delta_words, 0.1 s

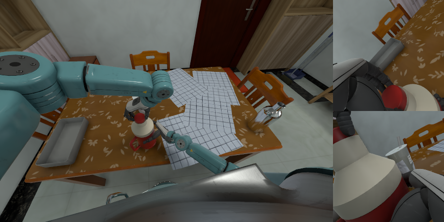R -119 559 286, -94 33 -12, -13 0 99, 96, tips 15 -10 123, 22 110 121, 5 109 125. L -121 416 289, 0 100 0, 100 0 -1, 40, tips 15 -20 124, 22 -75 125, 4 -75 125. Base. Head -13 52. Camera 680, 0 79 61, 100 0 0

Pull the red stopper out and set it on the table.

R right 1 down 6 near 1 tipaway 0 close 7t498533501i499467505m500472501 L up 4 near 1 tipaway 0 close 15t505456482i498532489m501518494 B500500500
